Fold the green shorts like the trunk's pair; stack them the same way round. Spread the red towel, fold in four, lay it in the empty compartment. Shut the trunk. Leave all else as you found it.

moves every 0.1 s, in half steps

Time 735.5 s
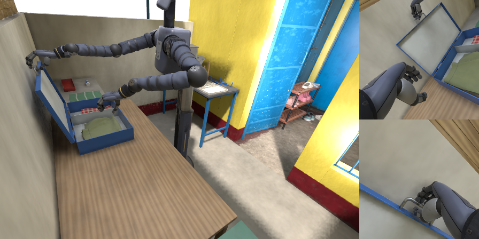C531 R299581501448579466434438457012t516536622i521561624m504565624r488565622l473568609e385569594 L410619461470595500595530502040t515480624i521426626m504426626r487425622l472423610e522559438

Rt500505499i500496500m500498500
Rt500495502i500503501m500501501r500499500l500498500
Rt501506499i500497500m500498500r500497500l500496500
Rt499497502i500500501l500497500
Rt500502500i500498500
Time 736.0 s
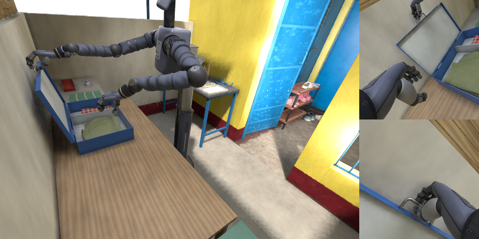C531 R299581501448579466434438457012t515535623i521561625m504563625r488563622l473564609e385569594 L410619461470595500595530502040t515480624i521426626m504426626r487425622l472423610e522559438

Rt501511497i500493498m500496499
Rt502519493i499490496m500494498r500496500l500496500
Rt499494502i500500501m500499501l500497500
Rt499497501i500502501m500502501r500495500l500495500
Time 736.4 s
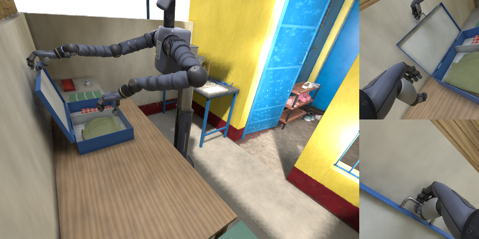C531 R299581501448579466434438457006t516538623i521558625m504560624r488559622l473561609e385569594 L410619461470595500595530502040t515480624i521426626m504426626r487425622l472423610e522559438

R502496501t500508497i500496499m500499500
Rt502522491i500489496m500494498r500500499l500499500
Rr500495498l500498500
Rt503521491i499489495m500496498
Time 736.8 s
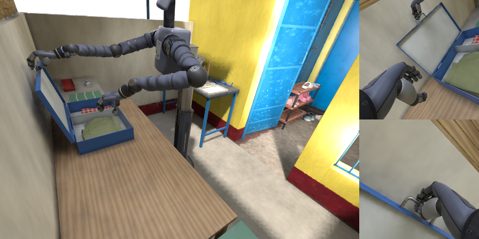C531 R299582501449579467434439457000t516542622i521555624m504557624r487558622l472558609e385569594 L410619461470595500595530502040t515480624i521426626m504426626r487425622l472423610e522559438

Rt503521490i499488495m500496498r501494498
Rt503523489i499487495m500496498l500498500
Rr501495498
Rt503523489m501496499
Rt503524489i499487495l501498499
Rt503525488m500496499l501497499
Rm500496498l501498499
Ri499487494
R505492503
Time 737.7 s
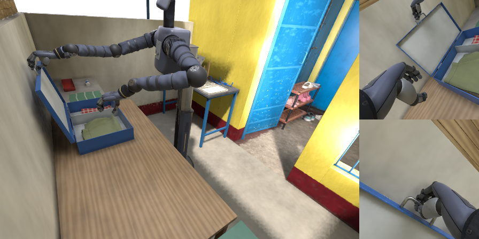C531 R299582501449579466434439457000t516542622i522554624m504555623r488557621l473557609e385569594 L410619461470595500595530502040t515480624i521426626m504426626r487425622l472423610e522559438

R507488504l500499500
R510488503
R508488502m500497499
hold
hold
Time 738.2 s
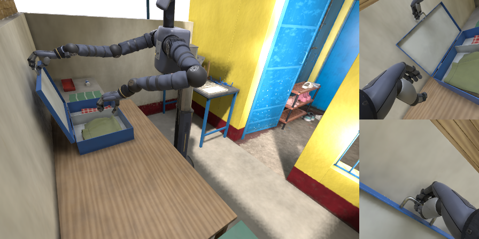C531 R299582501449579467434439457000t516542623i522553624m504555624r488556621l473557609e385569595 L410619461470595500595530502040t515480624i521426626m504426626r487425622l472423610e522559438

R510488503
R513486505
R518484509500500500500e493498519
R526484513
